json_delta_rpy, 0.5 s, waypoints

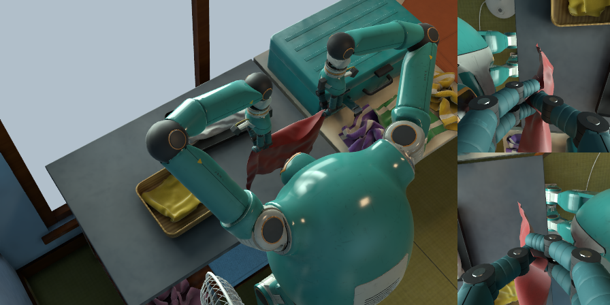R 269 -162 1126, -12 9 -99, -99 1 12, 0, tips 0 -2 145, 12 0 145, -12 5 148. L 271 75 1124, -10 0 -99, 99 -2 -10, 0, tips 0 5 144, 12 -2 148, -12 -3 146. Base. Camera -393 620 2466, 43 -29 -85, -53 -85 2

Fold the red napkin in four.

{"right": {"position": {"x": -20.7, "y": -4.6, "z": -39.6}, "rotation": {"roll": 0.4, "pitch": -0.9, "yaw": -0.3}, "thumb": {"thumb_x": 0.0, "thumb_y": 25.3, "thumb_z": -16.3}, "index": {"index_x": 0.0, "index_y": -16.1, "index_z": -8.7}, "middle": {"middle_x": 0.0, "middle_y": -23.5, "middle_z": -13.0}}, "left": {"position": {"x": -20.0, "y": 2.6, "z": -40.0}, "rotation": {"roll": 0.2, "pitch": -0.7, "yaw": 0.4}, "thumb": {"thumb_x": 0.0, "thumb_y": -24.1, "thumb_z": -14.7}, "index": {"index_x": 0.0, "index_y": 22.6, "index_z": -13.3}, "middle": {"middle_x": 0.0, "middle_y": 20.0, "middle_z": -10.1}}, "base": {"forward": 0.2, "left": 0.1, "turn_left": 0.0}}
